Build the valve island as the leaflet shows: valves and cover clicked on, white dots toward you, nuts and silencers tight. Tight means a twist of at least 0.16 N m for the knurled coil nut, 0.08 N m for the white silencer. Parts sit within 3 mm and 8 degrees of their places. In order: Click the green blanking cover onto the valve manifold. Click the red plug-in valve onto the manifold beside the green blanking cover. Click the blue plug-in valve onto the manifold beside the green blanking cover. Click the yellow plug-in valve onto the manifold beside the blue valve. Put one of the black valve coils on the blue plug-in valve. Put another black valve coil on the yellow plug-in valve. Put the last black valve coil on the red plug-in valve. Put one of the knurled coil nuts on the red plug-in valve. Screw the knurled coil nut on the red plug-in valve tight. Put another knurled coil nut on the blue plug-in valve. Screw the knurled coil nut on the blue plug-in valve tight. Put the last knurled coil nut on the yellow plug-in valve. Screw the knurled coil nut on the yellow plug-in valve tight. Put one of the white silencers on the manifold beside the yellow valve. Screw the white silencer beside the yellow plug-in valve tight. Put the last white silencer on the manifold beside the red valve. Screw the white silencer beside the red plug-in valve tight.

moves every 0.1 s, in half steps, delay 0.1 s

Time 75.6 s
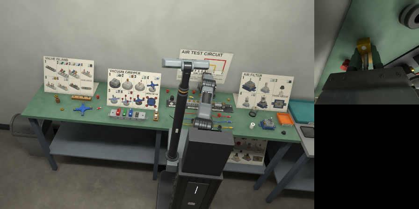C543 R622829635500600499568500426025e604745560

R499416499501452499500
R494408494500428500500
R483406486500414500500
R471414476500412500500
R452430462500412500500
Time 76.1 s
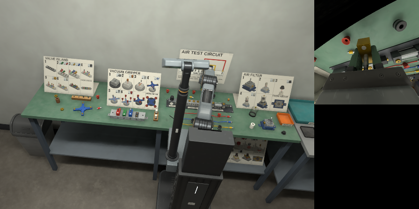C543 R618805632500600500598500481025e601729554

R439450451499412499500
R430472442499412499500
R427488439500412500500
R426496438500412500500
R423498438500412500500
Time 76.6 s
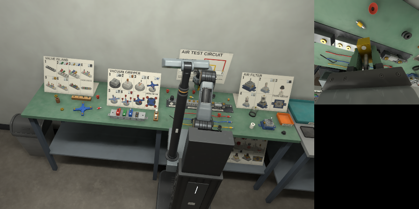C543 R601798618500600501582499557025e592712541

R423498438497412500500
R423500438497412500500
R423500438500412500500
R423500438500412500500
R426498438499412501500
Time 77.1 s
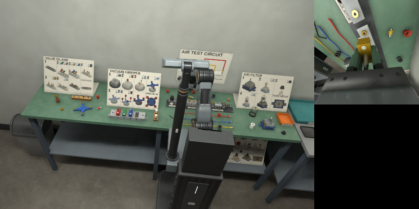C543 R581798601501600500516499599025e584703530

R425500439499412501500
R425500439500412500500
R423498438500412500500
R425498437500412500500
R426500438499412501500
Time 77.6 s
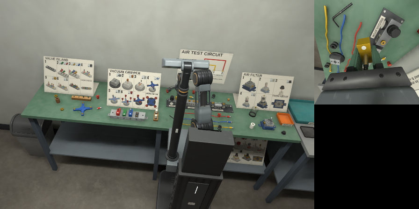C543 R561798585500600500440500580025e578698519

R425500439499412501500
R423498438499414499500
R419498434499418499500
R412498429499428501500
R398500421499456501500
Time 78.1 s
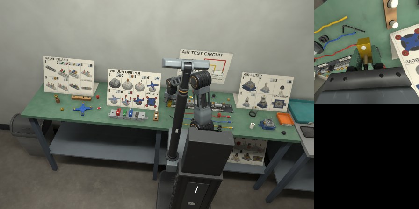C543 R540798568501600500401501517025e573696511

R383500411499484501500
R371498408
R364498414
R358500434
R355500462
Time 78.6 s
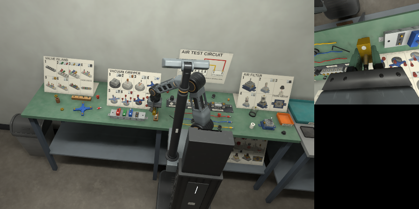C543 R507798546501600500400501509025e561698506

R370500523
R395502582
R429508605
R452514594
R474518562
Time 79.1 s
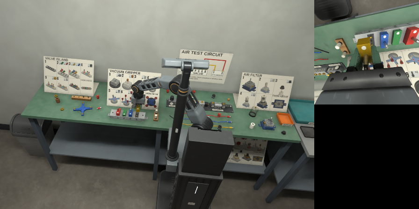C543 R483800562501600499400501509025e544711518

R487520535
R497512517
hold
hold
R500500500
hold
